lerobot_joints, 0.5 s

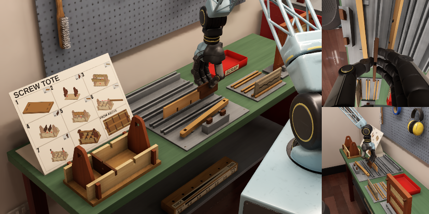R joints 44 50 -1 88 1 41 -31, 599 -522 108, 1 0 -100, 97 -23 1, 0, tips 0 -13 175, 30 12 178, 0 11 178, -30 11 178. Torso joints 601. Camera -74 1000 1043, 43 -73 -54, -86 -50 0
{"j1.pos": 43.7, "j2.pos": 50.4, "j3.pos": -0.7, "j4.pos": 88.4, "j5.pos": 1.0, "j6.pos": 40.8, "j7.pos": -31.3, "grip.pos": 0, "thumb_x.pos": 0.0, "thumb_y.pos": -13.3, "thumb_z.pos": 175.2, "index_x.pos": 30.3, "index_y.pos": 11.6, "index_z.pos": 177.9, "middle_x.pos": 0.0, "middle_y.pos": 10.5, "middle_z.pos": 177.7, "ring_x.pos": -30.3, "ring_y.pos": 11.0, "ring_z.pos": 177.9, "t1.pos": 601.4}

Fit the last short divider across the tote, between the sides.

{"j1.pos": 40.8, "j2.pos": 41.8, "j3.pos": 4.2, "j4.pos": 97.2, "j5.pos": -2.7, "j6.pos": 40.9, "j7.pos": -40.0, "grip.pos": 0, "thumb_x.pos": 0.0, "thumb_y.pos": 10.5, "thumb_z.pos": 163.3, "index_x.pos": 30.3, "index_y.pos": -1.5, "index_z.pos": 172.7, "middle_x.pos": 0.0, "middle_y.pos": -1.8, "middle_z.pos": 172.2, "ring_x.pos": -30.3, "ring_y.pos": -1.8, "ring_z.pos": 172.8, "t1.pos": 601.3}
